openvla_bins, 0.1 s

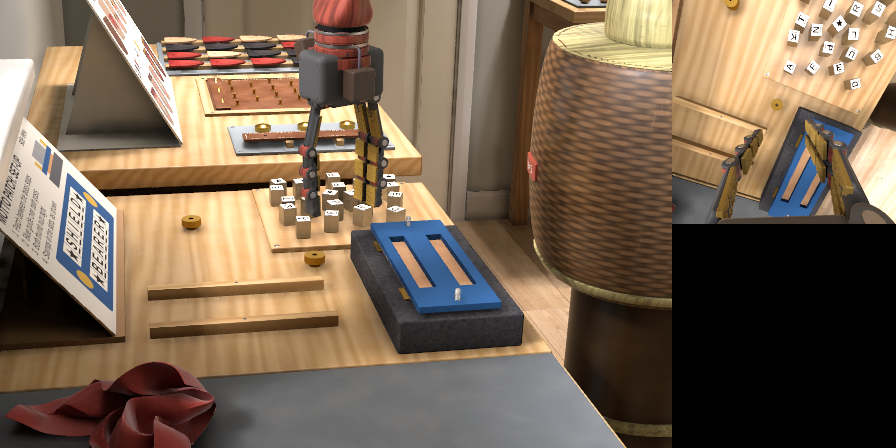R 6 -37 1367, 0 93 36, 83 -20 53, 68. Camera 555, 1 -93 -36

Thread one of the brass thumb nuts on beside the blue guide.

114 124 138 129 115 123 74
